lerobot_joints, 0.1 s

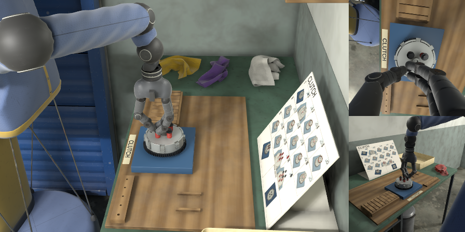R joints 120 34 -112 122 -73 18 163, 635 -124 927, 1 0 -100, 97 24 1, 0, tips 0 -11 176, 15 5 176, -15 11 178. Torso joints 552. Base. Camera 1049 -1318 1805, -23 80 -56, 96 26 -3
{"j1.pos": 120.1, "j2.pos": 34.0, "j3.pos": -112.0, "j4.pos": 122.2, "j5.pos": -73.1, "j6.pos": 17.9, "j7.pos": 162.6, "grip.pos": 0, "thumb_x.pos": 0.0, "thumb_y.pos": -11.2, "thumb_z.pos": 175.8, "index_x.pos": 15.2, "index_y.pos": 5.3, "index_z.pos": 175.7, "middle_x.pos": -15.2, "middle_y.pos": 10.9, "middle_z.pos": 178.0, "t1.pos": 552.5, "forward.pos": 0.0, "left.pos": 0.0, "turn_left.pos": 0.0}

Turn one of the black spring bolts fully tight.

{"j1.pos": 122.3, "j2.pos": 33.6, "j3.pos": -114.2, "j4.pos": 122.1, "j5.pos": -71.2, "j6.pos": 19.2, "j7.pos": 145.0, "grip.pos": 9, "thumb_x.pos": 0.0, "thumb_y.pos": -18.4, "thumb_z.pos": 176.7, "index_x.pos": 15.2, "index_y.pos": 18.3, "index_z.pos": 178.7, "middle_x.pos": -15.2, "middle_y.pos": 17.9, "middle_z.pos": 178.0, "t1.pos": 554.0, "forward.pos": 0.1, "left.pos": 0.0, "turn_left.pos": 0.0}
